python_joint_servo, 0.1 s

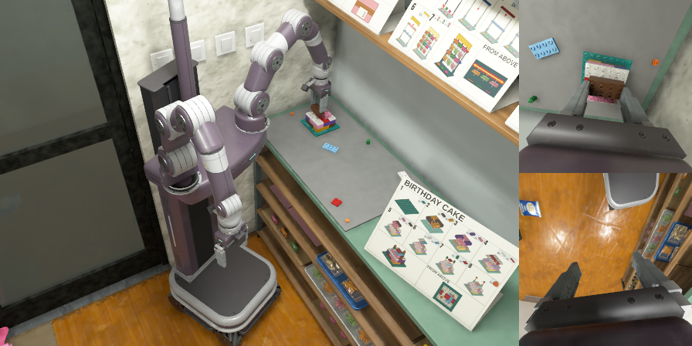R joints 14 7 34 119 0 19 -14, 326 -253 966, 0 0 -100, 0 100 0, 94. L joints 82 30 24 97 0 29 -15, 114 577 942, 0 1 -100, -92 40 0, 56. Torso joints 756. Base. Camera 977 -924 2231, -44 56 -70, 79 61 -2
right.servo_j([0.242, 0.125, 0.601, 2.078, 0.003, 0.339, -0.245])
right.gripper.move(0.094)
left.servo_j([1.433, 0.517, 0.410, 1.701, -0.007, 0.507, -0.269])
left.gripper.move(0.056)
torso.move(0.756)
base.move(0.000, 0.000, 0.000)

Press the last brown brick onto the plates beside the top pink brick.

right.servo_j([0.242, 0.125, 0.601, 2.078, 0.001, 0.338, -0.243])
left.servo_j([1.434, 0.521, 0.414, 1.701, -0.002, 0.495, -0.272])
left.gripper.move(0.045)
